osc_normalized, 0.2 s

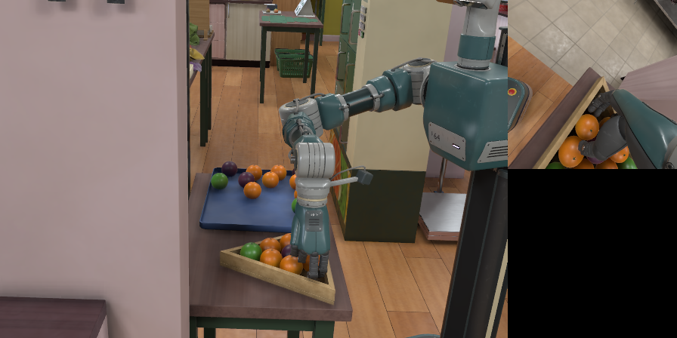R 486 123 808, -15 -47 -87, 27 83 -49, 54, tips 15 12 124, 24 81 125, 6 81 125, -10 40 61, -22 40 55. Camera 973 1044 1419, -33 -87 -37, -94 34 3

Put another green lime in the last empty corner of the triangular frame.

[-0.001, 0.002, 0.044, 0.000, 0.000, 0.000, -0.13, 0.000, 0.000, 0.000, 0.000, 0.000, 0.000, 0.000, 0.000, 0.000, 0.002, -0.001, 0.009, 0.004, -0.007, 0.013]
